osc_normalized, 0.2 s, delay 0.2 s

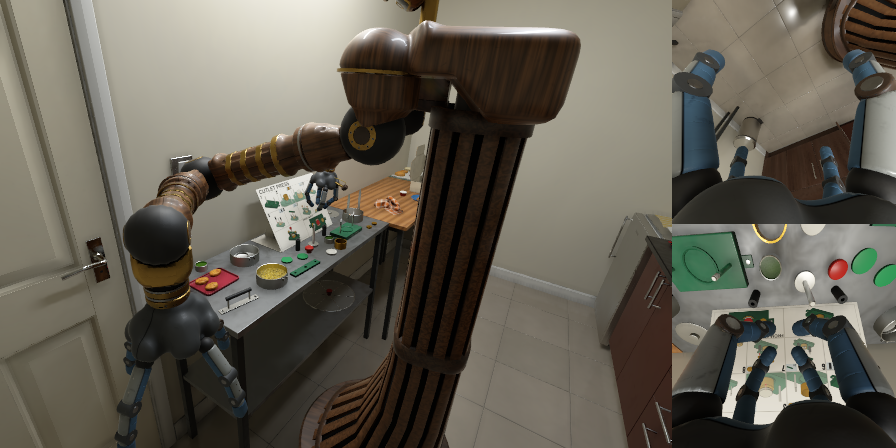R 461 -481 190, 23 -6 -97, 86 47 17, 40, tips 0 -30 178, 30 0 178, 0 30 179, -30 0 179. L 289 586 241, 0 0 -100, 0 -100 0, 195, tips 0 110 179, 110 0 179, 0 -110 179, -110 0 179. Base. Camera -58 900 731, 27 -88 -40, -94 -32 6

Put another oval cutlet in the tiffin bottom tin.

[0.087, 0.286, -0.029, -0.003, 0.029, 0.011, 0.59, 0.000, 0.000, 0.000, 0.000, 0.000, 0.000, 0.000, 0.000, 0.000, 0.000, 0.000, 0.000, 0.000, 0.000, 0.000, 0.000, 0.000, 0.000, -1.00, 0.000, 0.000, 0.000, 0.000, 0.000, 0.000, 0.000, 0.000, 0.000, 0.000, 0.000, 0.000, 0.000, 0.000, 0.000]
